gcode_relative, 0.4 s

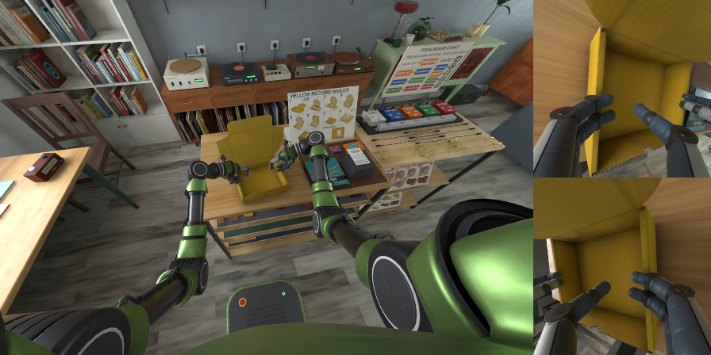R 647 -152 86, 14 47 -87, 14 -88 -46, 25, tips 0 -24 145, 12 20 146, -12 15 144. L 620 15 86, 28 -42 -86, 13 -88 46, 25, tips 0 24 146, 12 -20 146, -12 -15 144. Base. Head -10 54. Camera 100 -12 775, 58 -10 -81, -17 -99 0

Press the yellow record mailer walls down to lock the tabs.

T1 G91 G1 X0.0 Y0.0 Z0.0 A0.0 B0.0 C0.0 S37.4
T1 M100 (index) 0.0 2.7 0.8
T1 M100 (middle) 0.0 6.5 1.0
T2 G91 G1 X0.0 Y0.0 Z0.0 A0.0 B0.0 C0.0 S37.8
T2 M100 (index) 0.0 -2.2 1.0
T2 M100 (middle) 0.0 -6.3 1.4
